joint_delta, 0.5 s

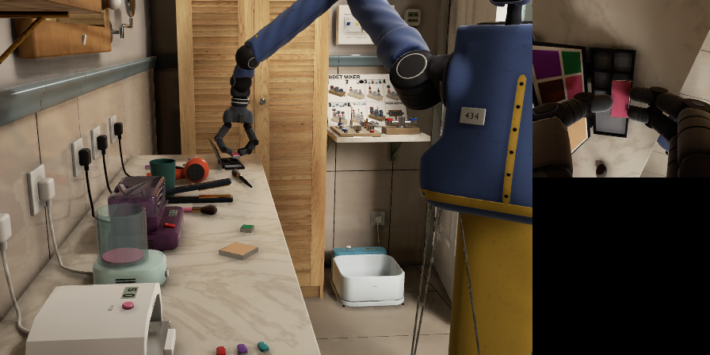R joints 39 140 -89 108 -39 22 -71, 44 -945 36, 7 -6 -100, -78 62 -9, 20, tips 0 -23 159, 15 20 160, -15 20 160. Torso joints 590. Base. Camera 1595 424 441, -76 -60 -23, -62 79 0

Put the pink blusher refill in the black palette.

R504490490495506493499485t500506497i500496498m500495498 B500500500
